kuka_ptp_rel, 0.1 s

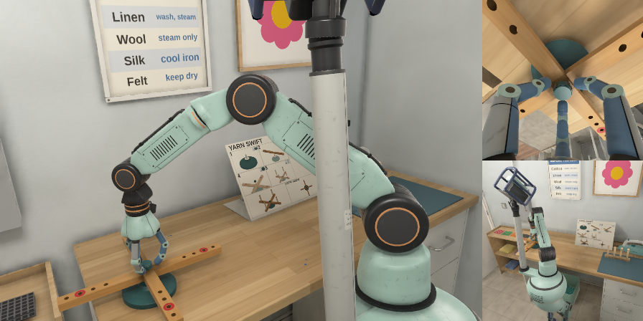R joints -46 39 82 -7 54 -153, 391 415 87, 0 0 -100, -92 -39 1, 41, tips 0 -29 146, 24 14 146, -25 14 146. Torso joints 284. Base. Camera -417 596 618, 81 -49 -31, -53 -85 -4

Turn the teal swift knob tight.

PTP_REL {A1 0.00, A2 0.01, A3 -0.02, A4 0.00, A5 0.02, A6 -1.26}
GRIP(41.0)
